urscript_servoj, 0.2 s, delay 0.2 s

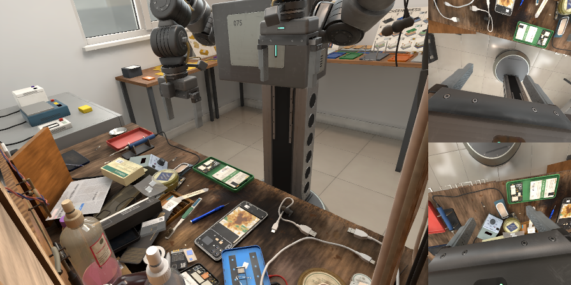R joints 133 -4 -134 110 -34 27 -159, 456 -36 153, 0 0 -100, 0 100 0, 110. L joints 138 38 -105 138 -72 36 6, 361 230 266, 0 0 -100, -9 -100 0, 110. Torso joints 624. Base. Camera 889 498 425, -63 -62 -47, -65 75 -11
servoj([2.3185, -0.0741, -2.3326, 1.9157, -0.5903, 0.4714, -2.7815]) # right
rq_move(0) # right
servoj([2.4030, 0.6598, -1.8295, 2.4073, -1.2490, 0.6243, 0.1074]) # left
rq_move(0) # left
set_torso([0.624])
set_base([0.000, 0.000, 0.0000])

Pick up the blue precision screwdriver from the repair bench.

servoj([2.3256, -0.0728, -2.3269, 1.9282, -0.5910, 0.4661, -2.7729]) # right
servoj([2.4107, 0.6651, -1.8232, 2.4223, -1.2454, 0.6291, 0.1209]) # left
set_base([0.084, 0.003, 0.0732])
